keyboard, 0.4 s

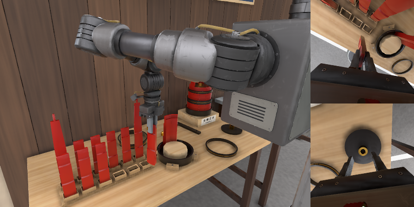R 522 554 1177, 0 100 0, 84 0 55, 54. L -13 389 740, 0 100 0, 61 0 79, 16. Base. Camera 631, 0 35 94, 100 0 0

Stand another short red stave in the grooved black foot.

L> d30 r1 w55 e32 x7
